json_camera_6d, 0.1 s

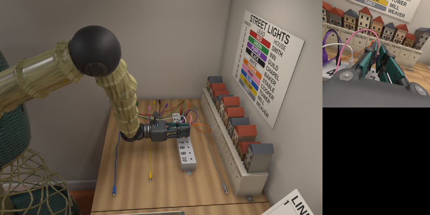R 102 93 971, 100 -2 6, 6 56 -83, 10. Base. Camera 718, 1 -83 -55
{"arm": {"position": [0.102, 0.093, 0.971], "rotation": [0.014, -0.828, -0.561, 0.064, 0.561, -0.825], "gripper": 0.010}, "base": [0.000, 0.000, 0.000]}

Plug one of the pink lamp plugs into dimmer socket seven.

{"arm": {"position": [0.102, 0.095, 0.972], "rotation": [0.018, -0.828, -0.561, 0.064, 0.561, -0.825], "gripper": 0.000}, "base": [0.000, 0.000, 0.000]}
